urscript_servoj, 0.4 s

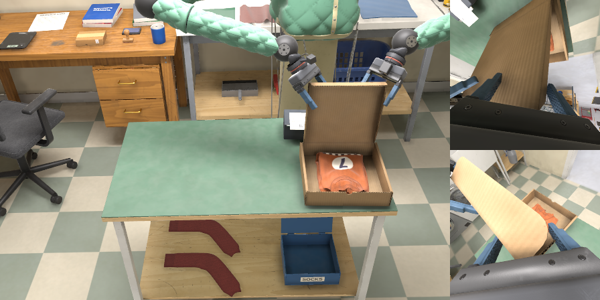R joints 94 53 -107 127 -118 37 35, 681 -77 284, 39 58 -72, 80 -60 -5, 93. L joints 92 56 -105 130 -127 41 46, 678 102 284, 47 -52 -72, 70 71 -5, 92. Torso joints 789. Base. Camera 2058 -354 1165, -78 -3 -62, -1 100 -4
servoj([1.6360, 0.9301, -1.8664, 2.2171, -2.0652, 0.6419, 0.6072]) # right
rq_move(40) # right
servoj([1.6047, 0.9746, -1.8377, 2.2626, -2.2156, 0.7222, 0.8091]) # left
rq_move(42) # left
set_torso([0.789])
set_base([0.000, 0.000, 0.0000])

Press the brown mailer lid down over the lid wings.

servoj([1.6480, 0.9168, -1.8760, 2.1787, -1.9670, 0.6259, 0.5470]) # right
rq_move(42) # right
servoj([1.6204, 0.9589, -1.8452, 2.2273, -2.1291, 0.7138, 0.7657]) # left
set_base([0.000, 0.000, -0.0001])
